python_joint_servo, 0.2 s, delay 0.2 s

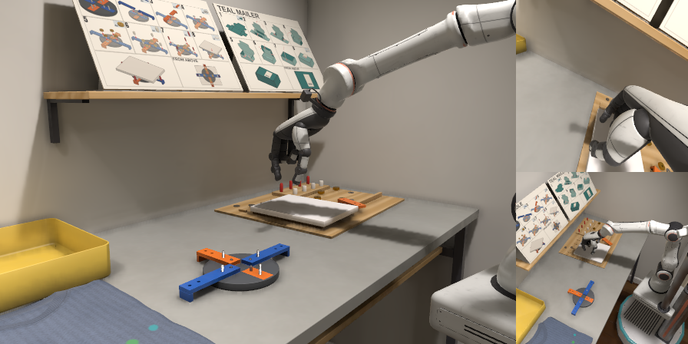R joints -18 1 110 -12 37 7, 608 208 149, -1 14 -99, 99 10 1, 28, tips 22 32 176, 21 101 178, 9 62 105, -14 57 94, -31 55 84. Torso joints 368. Base. Camera -263 913 358, 81 -56 -18, -57 -82 0
arm.servo_j([-0.317, 0.010, 1.918, -0.206, 0.637, 0.124])
arm.gripper.move(0.028)
arm.move_thumb(0.022, 0.032, 0.176)
arm.move_index(0.021, 0.101, 0.178)
arm.move_middle(0.009, 0.062, 0.105)
arm.move_ring(-0.014, 0.057, 0.094)
arm.move_little(-0.031, 0.055, 0.084)
torso.move(0.368)
base.move(0.000, 0.000, 0.000)

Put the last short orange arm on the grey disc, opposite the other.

arm.servo_j([-0.119, 0.067, 1.854, 0.212, 0.745, -0.662])
arm.move_middle(0.009, 0.061, 0.105)
arm.move_ring(-0.014, 0.058, 0.093)
arm.move_little(-0.030, 0.055, 0.084)
